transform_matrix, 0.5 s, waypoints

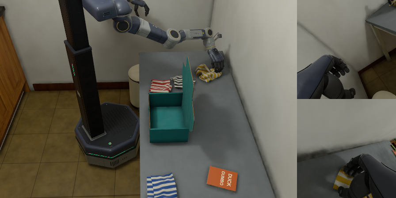R 638 -432 823, 0 -3 -100, 6 -100 3, 38, tips 15 20 124, 21 74 125, 4 73 125, -13 74 122, -28 76 109. L 488 251 942, 12 -7 -99, -86 49 -14, 43, tips 15 -18 124, 21 -76 125, 4 -76 125, -12 -76 122, -27 -78 109. Base. Camera -577 -1520 2044, 39 61 -69, 84 -54 0
right matrix: 0.998 0.061 -0.002 0.638 0.060 -0.998 -0.032 -0.432 -0.004 0.032 -0.999 0.823; gripper: 0.038; thumb: 0.015 0.020 0.124; index: 0.021 0.074 0.125; middle: 0.004 0.073 0.125; ring: -0.013 0.074 0.122; little: -0.028 0.076 0.109
left matrix: -0.492 -0.863 0.118 0.488 -0.871 0.487 -0.067 0.251 0.001 -0.135 -0.991 0.942; gripper: 0.043; thumb: 0.015 -0.018 0.124; index: 0.021 -0.076 0.125; middle: 0.004 -0.076 0.125; ring: -0.012 -0.076 0.122; little: -0.027 -0.078 0.109
base: 0.000 0.000 0.000

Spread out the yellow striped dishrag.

right matrix: 0.998 0.061 -0.001 0.639 0.061 -0.998 -0.032 -0.432 -0.003 0.032 -0.999 0.815; middle: 0.004 0.074 0.125; ring: -0.013 0.075 0.122; little: -0.028 0.077 0.109
left thumb: 0.015 -0.018 0.125
